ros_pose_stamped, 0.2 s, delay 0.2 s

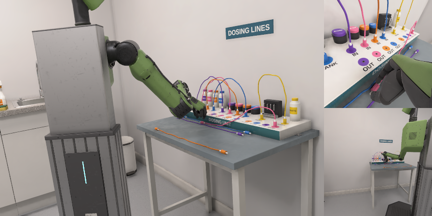R 447 -480 843, 37 -10 -92, -48 -87 -10, 11, tips 15 28 124, 16 65 125, 6 43 74, -10 40 66. Base. Camera -1100 -396 1220, 98 9 -19, 7 -99 -9
pose: {position: {x: 0.4469, y: -0.4796, z: 0.8426}, orientation: {x: -0.947, y: 0.255, z: -0.194, w: 0.001}}
gripper: {position: 0.0115}
thumb: {thumb_x: 0.0147, thumb_y: 0.0279, thumb_z: 0.1241}
index: {index_x: 0.0156, index_y: 0.0654, index_z: 0.1254}
middle: {middle_x: 0.0062, middle_y: 0.0433, middle_z: 0.0742}
ring: {ring_x: -0.0098, ring_y: 0.0405, ring_z: 0.0660}
base: {forward: 0.0000, left: 0.0000, turn_left: 0.000}

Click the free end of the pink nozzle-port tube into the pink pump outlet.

pose: {position: {x: 0.4545, y: -0.4902, z: 0.8172}, orientation: {x: -0.946, y: 0.257, z: -0.197, w: 0.008}}
gripper: {position: 0.0117}
thumb: {thumb_x: 0.0147, thumb_y: 0.0277, thumb_z: 0.1241}
index: {index_x: 0.0148, index_y: 0.0663, index_z: 0.1253}
middle: {middle_x: 0.0061, middle_y: 0.0431, middle_z: 0.0738}
ring: {ring_x: -0.0098, ring_y: 0.0407, ring_z: 0.0655}
